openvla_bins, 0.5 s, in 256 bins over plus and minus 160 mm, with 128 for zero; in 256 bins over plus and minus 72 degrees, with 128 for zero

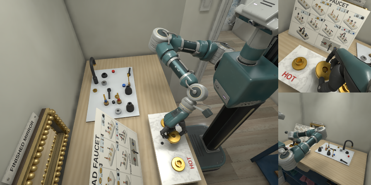R 154 198 635, 10 88 46, -98 17 -11, 32, tips 15 15 111, 15 79 111, 6 45 63, -10 43 56, -22 42 51. Base. Camera 717, -2 -67 -74

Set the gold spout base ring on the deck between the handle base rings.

129 149 150 119 129 128 45 128 128 128 128 128 128 128 128 128 128 128 128 128 128 128 128 128 128
